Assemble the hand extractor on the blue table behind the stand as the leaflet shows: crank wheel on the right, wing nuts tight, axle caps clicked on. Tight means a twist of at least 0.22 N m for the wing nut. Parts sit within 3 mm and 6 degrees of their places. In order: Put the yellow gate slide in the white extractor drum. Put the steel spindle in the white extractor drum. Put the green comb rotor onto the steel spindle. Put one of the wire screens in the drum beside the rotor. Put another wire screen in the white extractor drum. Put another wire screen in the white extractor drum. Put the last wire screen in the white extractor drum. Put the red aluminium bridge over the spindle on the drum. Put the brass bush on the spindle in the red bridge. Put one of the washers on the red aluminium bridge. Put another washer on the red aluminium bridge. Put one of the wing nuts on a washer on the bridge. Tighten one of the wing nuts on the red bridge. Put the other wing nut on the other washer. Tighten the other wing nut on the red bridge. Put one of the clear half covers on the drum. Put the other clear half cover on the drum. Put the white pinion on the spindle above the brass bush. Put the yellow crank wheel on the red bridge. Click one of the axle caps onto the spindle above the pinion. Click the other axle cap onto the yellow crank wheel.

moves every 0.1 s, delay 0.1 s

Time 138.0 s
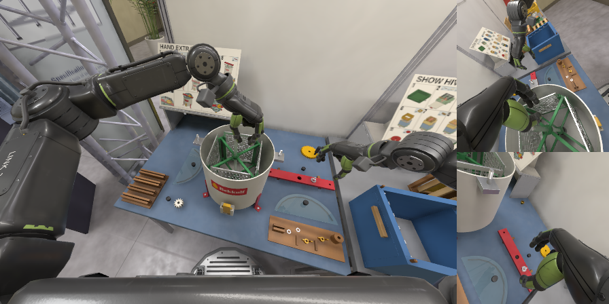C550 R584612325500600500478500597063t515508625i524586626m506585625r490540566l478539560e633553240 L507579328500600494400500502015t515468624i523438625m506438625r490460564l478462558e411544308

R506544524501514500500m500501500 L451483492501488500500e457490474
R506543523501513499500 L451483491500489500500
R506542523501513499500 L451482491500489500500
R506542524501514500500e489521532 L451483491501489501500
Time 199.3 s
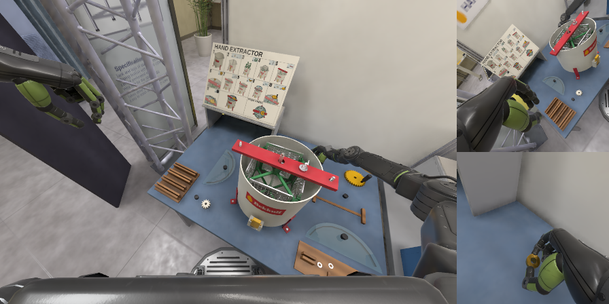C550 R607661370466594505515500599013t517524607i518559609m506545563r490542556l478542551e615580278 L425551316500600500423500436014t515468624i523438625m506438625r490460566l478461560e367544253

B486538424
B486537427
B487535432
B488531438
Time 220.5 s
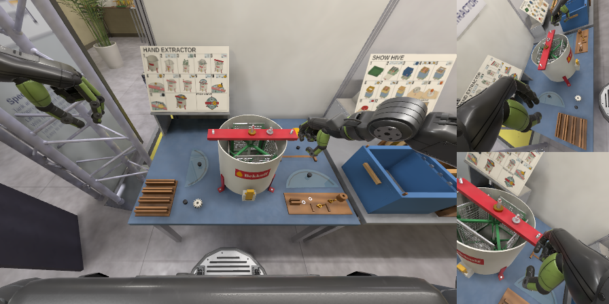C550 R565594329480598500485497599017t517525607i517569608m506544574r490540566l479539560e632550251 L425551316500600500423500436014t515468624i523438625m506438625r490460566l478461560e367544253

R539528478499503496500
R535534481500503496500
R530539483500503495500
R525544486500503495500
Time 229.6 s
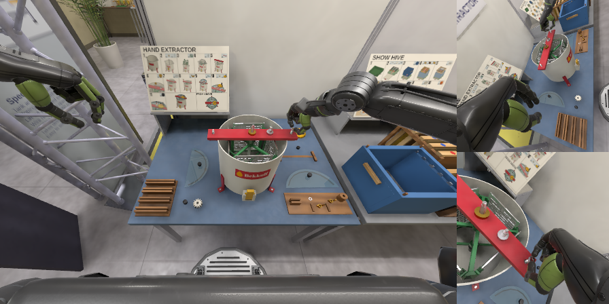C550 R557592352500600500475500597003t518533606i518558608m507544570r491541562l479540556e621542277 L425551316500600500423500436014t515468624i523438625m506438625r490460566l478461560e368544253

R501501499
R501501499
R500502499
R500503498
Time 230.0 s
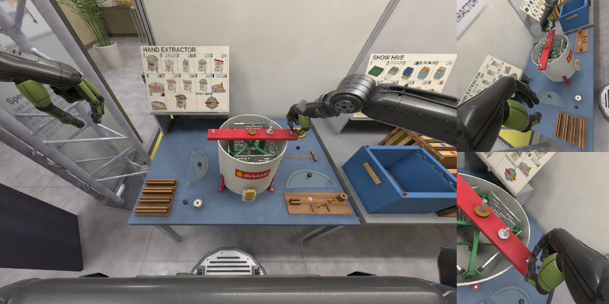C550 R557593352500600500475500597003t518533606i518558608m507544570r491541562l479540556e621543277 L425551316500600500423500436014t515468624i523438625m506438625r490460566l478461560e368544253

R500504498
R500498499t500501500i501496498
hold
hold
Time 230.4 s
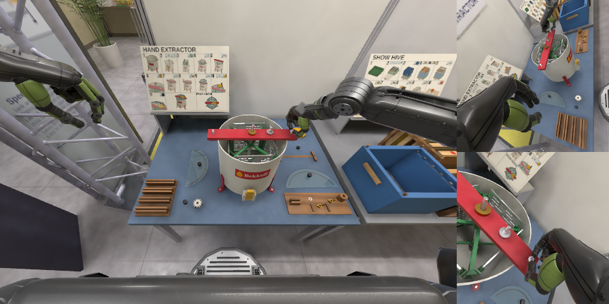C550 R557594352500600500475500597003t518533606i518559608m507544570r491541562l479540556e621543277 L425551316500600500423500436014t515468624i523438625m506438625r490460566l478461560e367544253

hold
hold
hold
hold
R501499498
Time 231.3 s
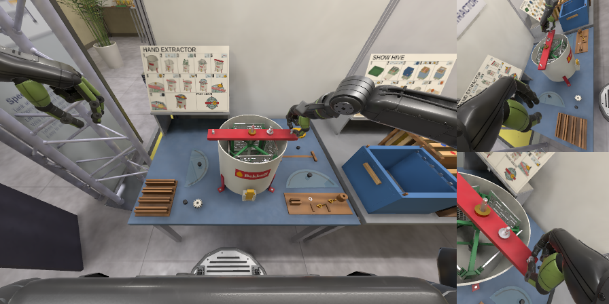C550 R557593352500600500475500597003t517533607i519558608m507544569r491541562l479540556e621543277 L425551316500600500423500436014t515468624i523438625m506438625r490460566l478461560e368544253

hold
hold
R501500498
hold
hold
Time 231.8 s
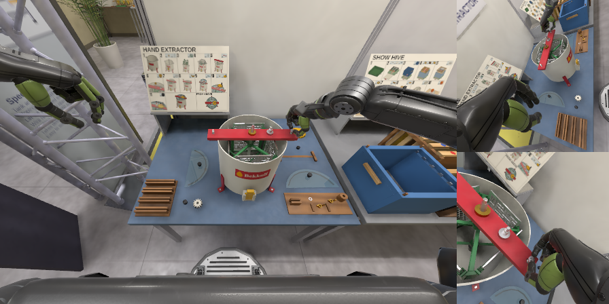C550 R557594352500600500475500597003t517533607i519558608m507544569r491541562l479540556e621543277 L425551316500600500423500436014t515468624i523438625m506438625r490460566l478461560e368544253

R501500499
R500500499
hold
R499500499
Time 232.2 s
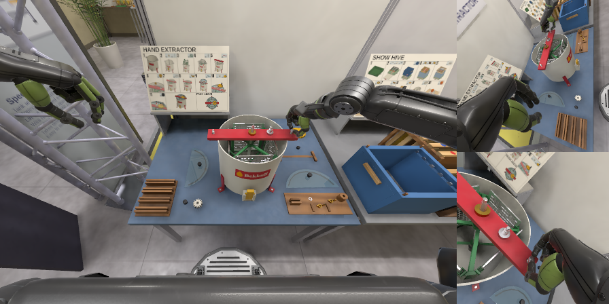C550 R557594352500600500475500597003t517533607i519558608m507544569r491541562l479540556e621543277 L425551316500600500423500436014t515468624i523438625m506438625r490460566l478461560e368544253

R499500498
R500499497
R501499497
hold
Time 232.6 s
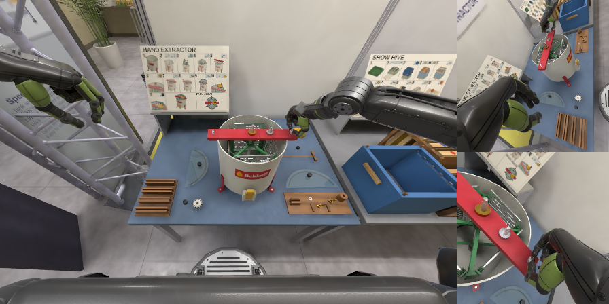C550 R557594352500600500475500597003t517533607i519558608m507544569r491541562l479540556e621543277 L425551316500600500423500436014t515468624i523438625m506438625r490460566l478461560e367544253

R501499498t501501499
R501500498
hold
R500500499
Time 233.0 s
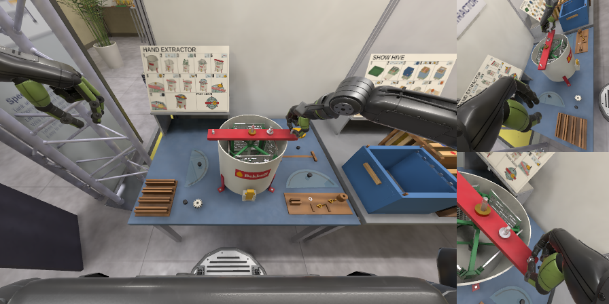C550 R557594352500600500475500597003t518533606i519558608m507544569r491541562l479540556e621543277 L425551316500600500423500436014t515468624i523438625m506438625r490460566l478461560e368544253

hold
hold
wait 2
R501500498
R501501498499499499500
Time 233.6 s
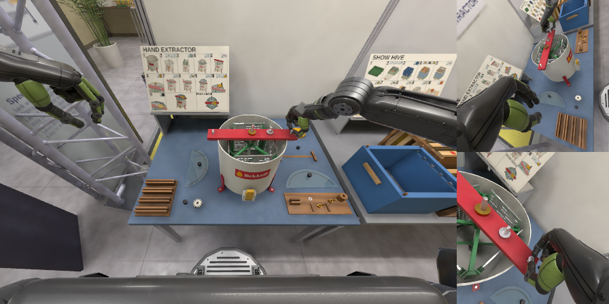C550 R557594352500600500475500597003t518533606i519558608m507544569r491541562l479540556e621543277 L425551316500600500423500436014t515468624i523438625m506438625r490460566l478461560e368544253

R501502498
R500498498501500500500
hold
hold
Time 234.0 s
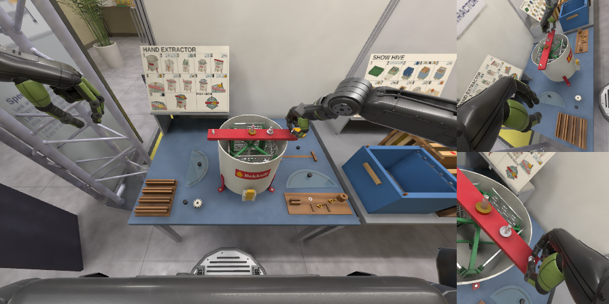C550 R557594352500600500475500597003t518533606i519558608m507544569r491541562l479540556e621543277 L425551316500600500423500436014t515468624i523438625m506438625r490460566l478461560e368544253

hold
hold
hold
R501499498499500500500i500498499
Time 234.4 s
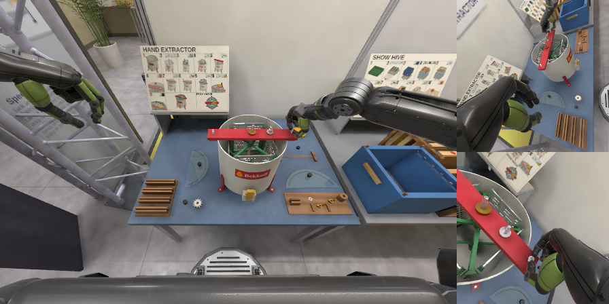C550 R557594352500600500475500597003t518533606i518559608m507544569r491541562l479540556e621543277 L425551316500600500423500436014t515468624i523438625m506438625r490460566l478461560e368544253

Rt500501500i500499500
Rt500498500i500502500
Rt500495502i500504500
Rt499494500i499508499m500500501r500500501l500500501
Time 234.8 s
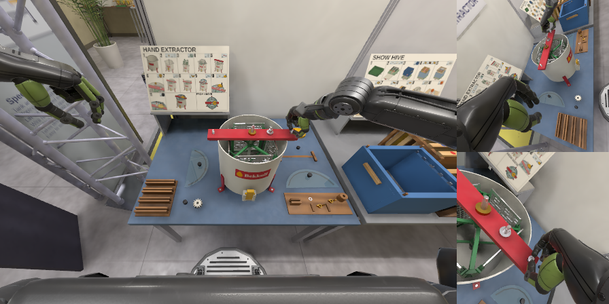C550 R557594351500600499475501597005t518533606i518560609m507544569r491541562l479540556e621543277 L425551316500600500423500436014t515468624i523438625m506438625r490460566l478461560e368544253

Rm500500503r500500502l500500502
Ri499503499m500500504
R500499500r499500502
Rl500499501
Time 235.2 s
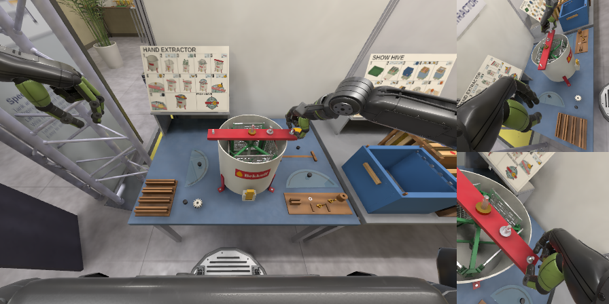C550 R557594352500600499475501597013t518528606i517567608m507544573r491541564l479540558e621543277 L425551316500600500423500436014t515468624i523438625m506438625r490460566l478461560e368544253

hold
R500496499r500499501l500499501
R500491499m500500501
R501484499
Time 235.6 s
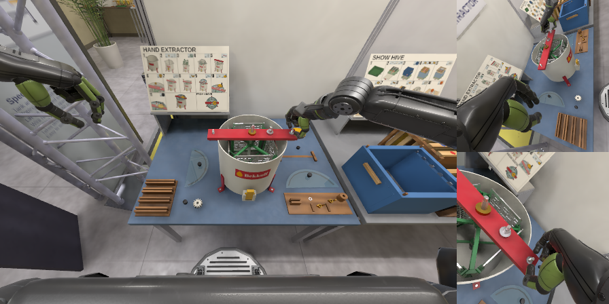C550 R557594352500600499475501597013t518528606i517567608m507544574r490540565l479539559e621543277 L425551316500600500423500436014t515468624i523438625m506438625r490460566l478461560e368544253

R501477499
R503480497500503500500
R508494492500507500500
R514506488501512500500
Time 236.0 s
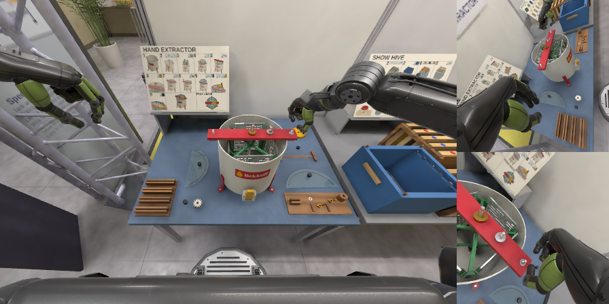C550 R558586351500600499476501597013t518528606i517567608m507544574r490540566l479539559e621541277 L425551316500600500423500436014t515468624i523438625m506438625r490460566l478461560e368544253

R518512485500516500500
R520514483500517500500
R520513483500517500500
R519513483500518500500
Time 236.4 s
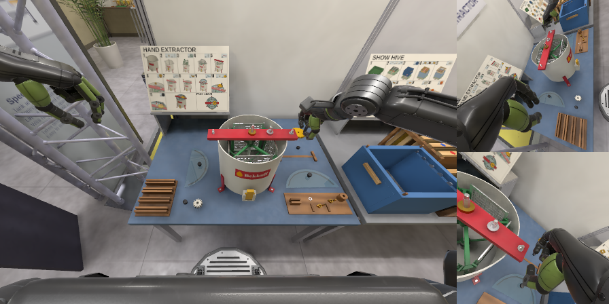C550 R565591346500600500498500600013t518528606i517567608m507544574r490540566l479539559e625543271 L425551316500600500423500436014t515468624i523438625m506438625r490460566l478461560e368544253

R519513484500518500500
R519513484500517500500
R519514483500517500500
R519515483500517499500e504503491
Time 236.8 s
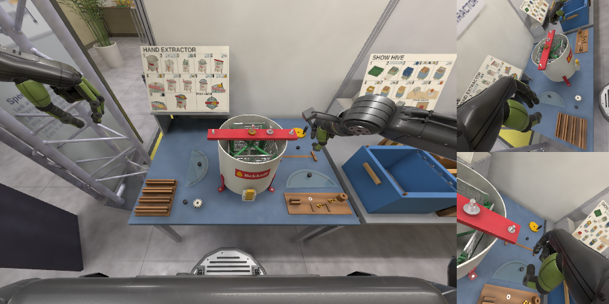C550 R573597339500600500525500597013t518528606i517567608m507544574r490540566l479539559e628546266 L425551316500600500423500436014t515468624i523438625m506438625r490460566l478461560e368544253

R519514484500517499500e503501492
R518515485500517500500
R517517485500518500500
R516518486500518500500
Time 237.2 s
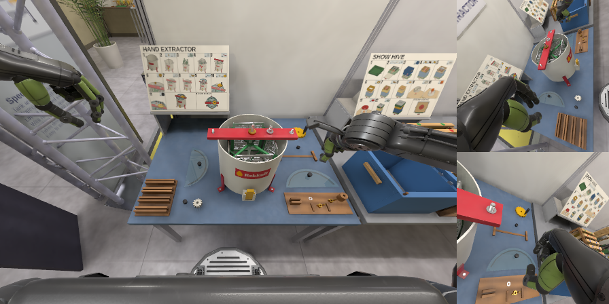C550 R581604332500600500550500587013t518528606i517567608m507544574r490540566l479539559e629547262 L425550316500600500423500436014t515468624i523438625m506438625r490460566l478461560e368544253

R515521487500517500500
R513522488500517499500
R512523490500517499500
R511524491500517500500
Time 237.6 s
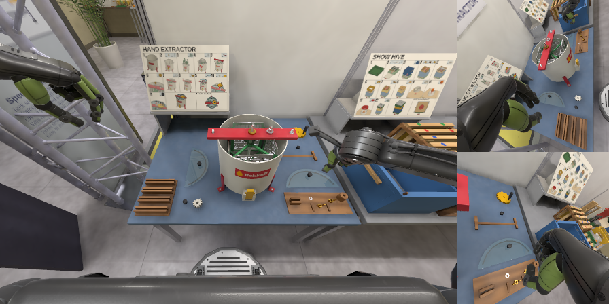C550 R588613327500600500571500570013t518528606i517567608m507544574r490540566l479539559e629550261 L425550316500600500423500436014t515468624i523438625m506438625r490460566l478461560e368544254

R510525491500517500500
R509530491500514500500
R510540491e497510505
R509547492e497511505
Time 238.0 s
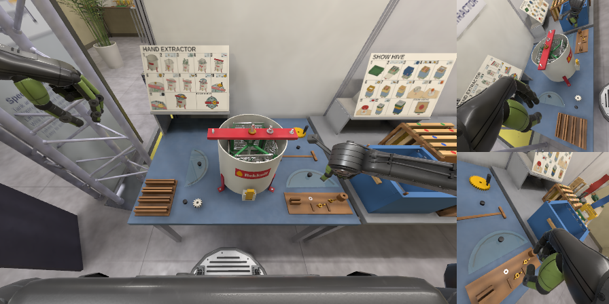C550 R593625323500600500586501550013t518528606i517567608m507544574r490540566l479539559e628554264 L425550316500600500423500436014t515468624i523438625m506438625r490460566l478461560e368544253

R507548493e495514508
R505549495e493516512
R502549497
R501545498
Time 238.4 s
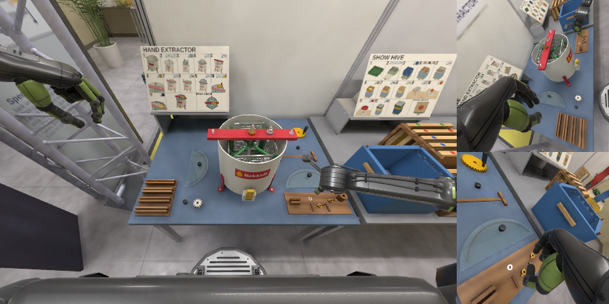C550 R596648320500600499587501549013t518528606i517567608m507544574r490540566l479539559e626560268 L425551316500600500423500436014t515468624i523438625m506438625r490460566l478461560e367544253

R500537498
R500524499
R500510499
hold
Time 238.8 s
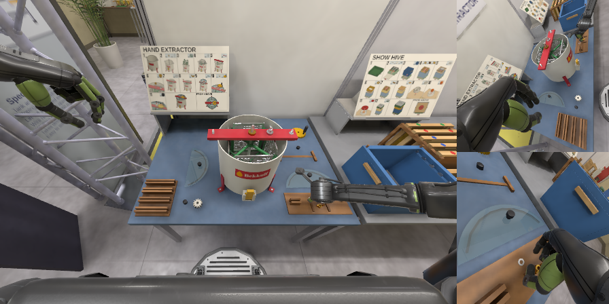C550 R596665320500600499587501549013t518528606i517567608m507544574r490540566l479539559e622568273 L425551316500600500423500436014t515468624i523438625m506438625r490460566l478461560e367544253

hold
hold
R499507501
R499515503
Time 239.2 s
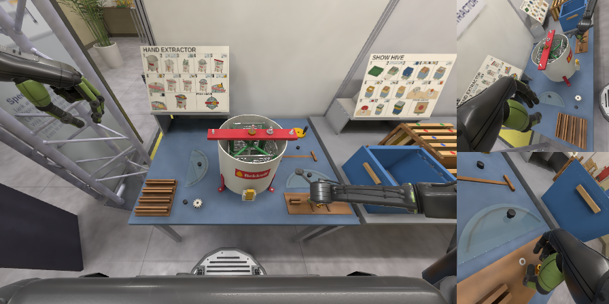C550 R596666320499600500587501549013t518528606i517567608m507544574r490540566l479539559e622569274 L425551316500600500423500436014t515468624i523438625m506438625r490460566l478461560e368544253

R499516502e492507510
R499512500
R499506500501500499500
hold
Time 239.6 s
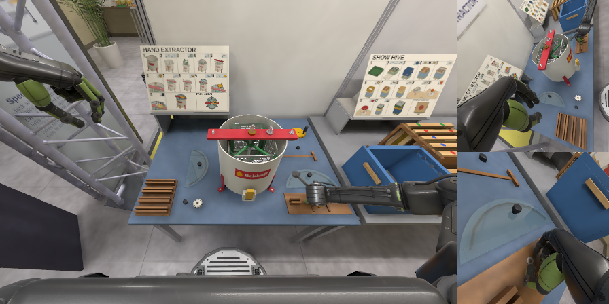C550 R595672321500600499587501549013t518528606i517567608m507544574r490540566l479539559e619571277 L425551316500600500423500436014t515468624i523438625m506438625r490460566l478461560e368544253

R501499499500500500500
hold
hold
hold
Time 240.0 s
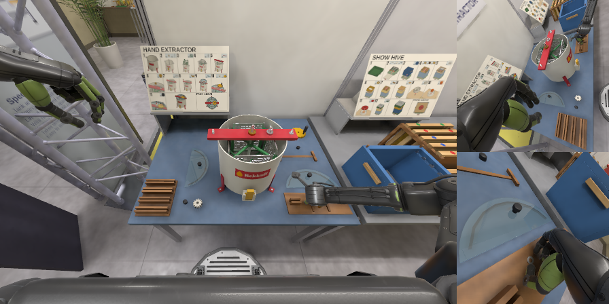C550 R595672321500600500587500549013t518528606i517567608m507544574r490540566l479539559e619572277 L425551316500600500423500436014t515468624i523438625m506438625r490460566l478461560e367544253

hold
R500500499
hold
R500501499
hold
R500500500
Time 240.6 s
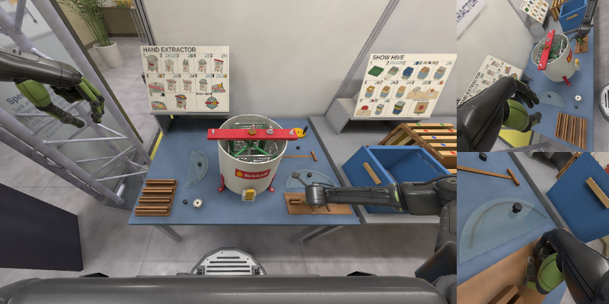C550 R595673321500600500587500549013t518528606i517567608m507544574r490540566l479539559e619572277 L425551316500600500423500436014t515468624i523438625m506438625r490460566l478461560e368544253

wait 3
R500500499
hold
R500500499
R500501499i500499501
hold
hold
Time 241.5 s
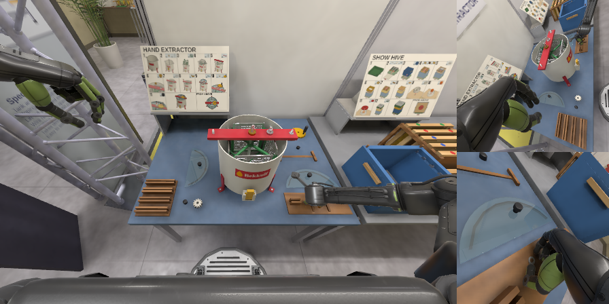C550 R596673321500600500587500549013t517527606i517566607m507544574r490540566l479539559e619573278 L425551316500600500423500436014t515468624i523438625m506438625r490460566l478461560e368544253

Rt500505500i501495500
R500500498
Ri500495500
R500500499i500496500
Ri500496501
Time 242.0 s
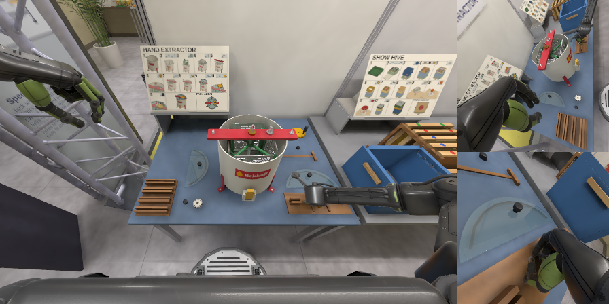C550 R595673321500600500587500549005t518532606i518561607m507544574r490540566l479539559e619572277 L425551316500600500423500436014t515468624i523438625m506438625r490460566l478461560e368544253

R500501499t500502501i500496501
Rt500503500i500496500
Rt500501499i500499499
R500501499m500500498r500500498l500501499
R500500499m500500497l501501498
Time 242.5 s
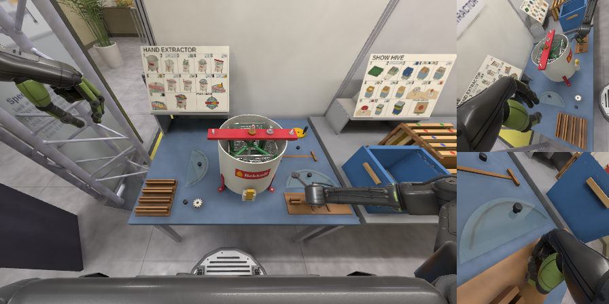C550 R596673321500600500587500549004t517533606i518558608m507544574r490540566l478539559e619573277 L425551316500600500423500436014t515468624i523438625m506438625r490460566l478461560e368544253

Rt500502500i500498500m500500497r500500497l501501498
Rm500500497r500501498l500500498
hold
hold
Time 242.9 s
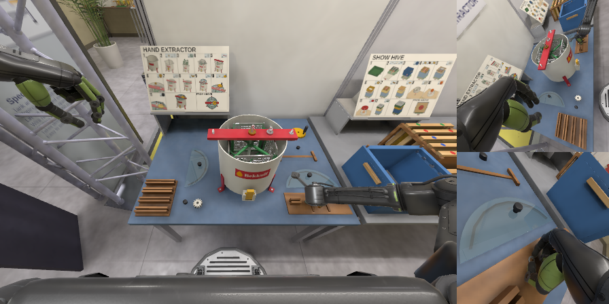C550 R595673321500600500587500549003t517533607i518558608m507544570r490541562l479540557e619572277 L425551316500600500423500436014t515468624i523438625m506438625r490460566l478461560e368544253

R500488499
R500474499500499500500
R500460500500495500500
R500451499500491500500e517474479
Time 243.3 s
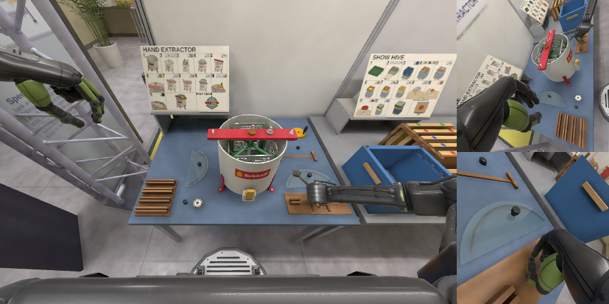C550 R595666321500600500586500551003t517533607i518558608m507544570r490541562l478540556e622567273 L425551316500600500423500436014t515468624i523438625m506438625r490460566l478461560e367544253

R500447499500490500500e517474475
R500447499500489500500e516475472
R501446500500489500500
R500446500499489500500
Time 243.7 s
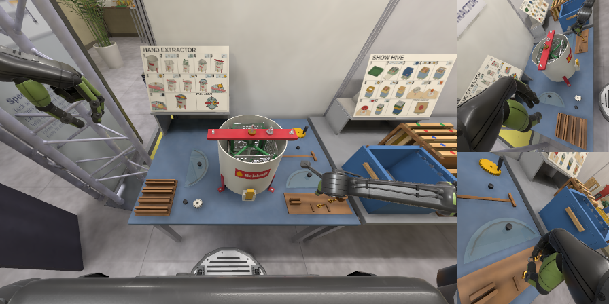C550 R595645321500600500578500562003t517533607i518558608m507544570r490541562l478540556e628559264 L425551316500600500423500436014t515468624i523438625m506438625r490460566l478461560e367544253

R499447500499489500500
R499447500500489500500
R496447501500489501500
R492447502500489501500
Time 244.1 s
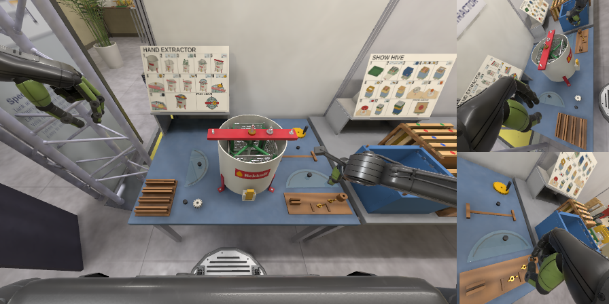C550 R595619321500600500565500576003t517533607i518558608m507544570r490541562l478540556e633552249 L425551316500600500423500436014t515468624i523438625m506438625r490460566l478461560e367544253

R486449504500489500500
R479452506500489500500
R471458509500489500500
R464463511499489500500e492481531
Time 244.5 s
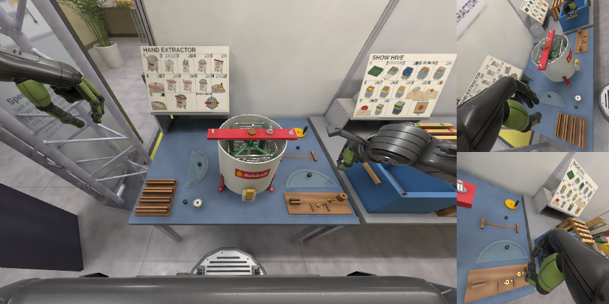C550 R589599323500600500552500585003t517533607i518558608m507544570r490541562l478540556e632550249 L425551316500600500423500436014t515468624i523438625m506438625r490460566l478461560e367544253

R458471513499489500500
R454477514500489500500
R451485514500489501500
R450490514500489501500
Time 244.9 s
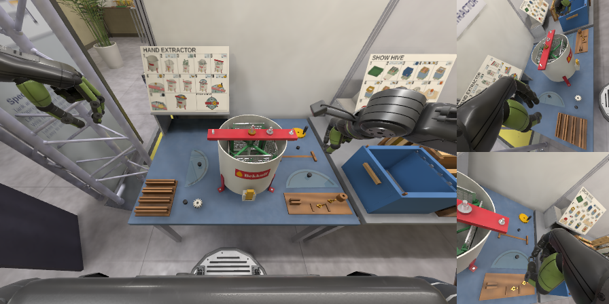C550 R568586329501600500535500594003t517533607i518558608m507544570r490541562l478540556e625540270 L425551316500600500423500436014t515468624i523438625m506438625r490460566l478461560e368544253

R450495515501489501500e474484539
R450497515501489500500
R450497514500489500500
R449498514500489501500t500503498i500497499r500500499l501500499
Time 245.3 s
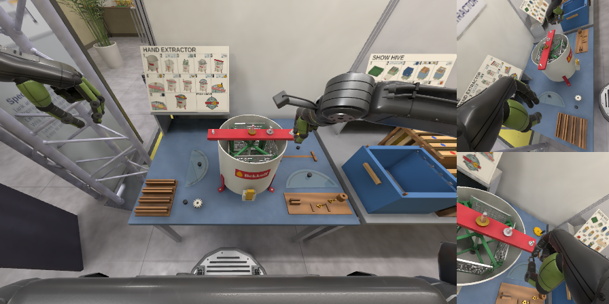C550 R546584336501600500519500598003t517533607i518558608m507544570r490541562l478540556e612534287 L425551316500600500423500436014t515468624i523438625m506438625r490460566l478461560e368544253

R449498514501489501500
R450498514501489501500e464494528
R451498514500489501500e462494525
R451497514501489500500e462497523
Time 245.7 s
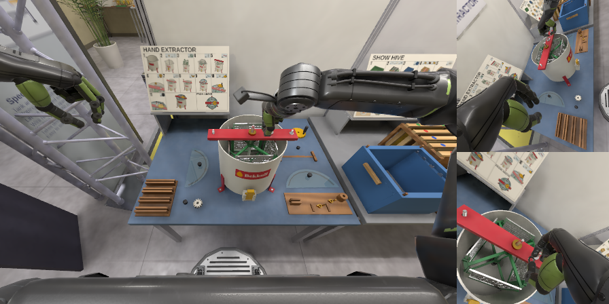C550 R526583342500600500504500600003t517533607i518558609m507544570r490541561l479540556e600533297 L425551316500600500423500436014t515468624i523438625m506438625r490460566l478461560e368544253

R451498514501489500500e460500521
R451498514501489501500e460501518
R451500514500489501500e460503516
R454504513500489500500e462504513
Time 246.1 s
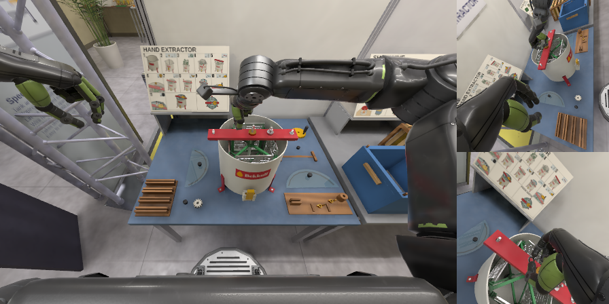C550 R504583349500600500487500599003t517533607i518558609m507544570r490541561l479540555e583532307 L425551316500600500423500436014t515468624i523438625m506438625r490460566l478461560e368544253

R470514508501492500500
R487521503501496501500
R497515501501498501500
hold
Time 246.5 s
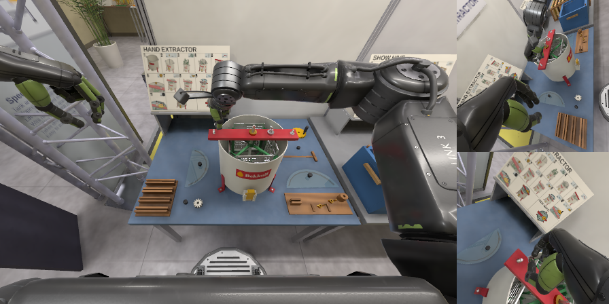C550 R490588353501600499475501597003t517533607i518558609m507544570r490541561l479540555e572535311 L426551316500600500423500436014t515468624i523438625m506438625r490460566l478461560e369544253

R502499499
hold
hold
hold
